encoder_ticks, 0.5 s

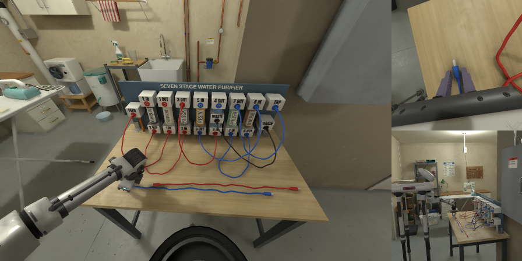R joints -102 97 103 129 -64 -86 -117, 534 325 17, 3 42 -91, 100 -7 0, 23. Torso joints 574. Base. Camera 255 4 595, 76 3 -65, 5 -100 0
891,3154,3221,3519,1317,1069,715,23,574,0,0,2048

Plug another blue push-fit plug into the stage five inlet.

893,3150,3227,3518,1325,1070,713,0,574,0,0,2048
